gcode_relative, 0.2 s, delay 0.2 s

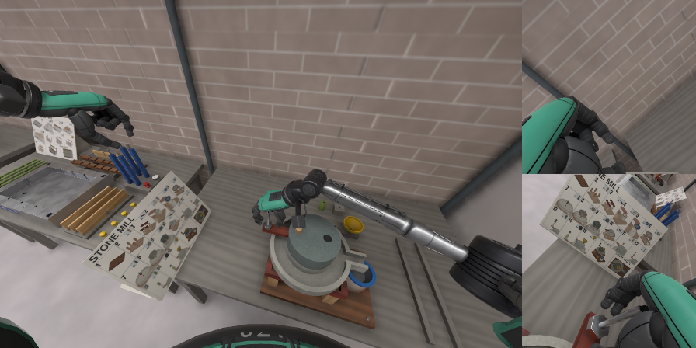R 401 -26 294, 0 -1 -100, 29 96 -1, 42, tips 15 18 124, 24 76 125, 6 75 125, -10 40 66, -22 39 59. L 448 330 579, 23 -11 -97, -88 41 -26, 13, tips 15 -27 124, 15 -68 125, 7 -43 74, -10 -40 66, -22 -39 59. Base. Head 0 42. Camera 84 0 792, 74 0 -67, 0 -100 0

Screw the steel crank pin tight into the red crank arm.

T1 G91 G1 X0.2 Y0.1 Z0.3 A0.0 B0.1 C21.3 S41.4
T2 G91 G1 X0.0 Y0.0 Z0.0 A0.0 B0.0 C0.0 S13.5
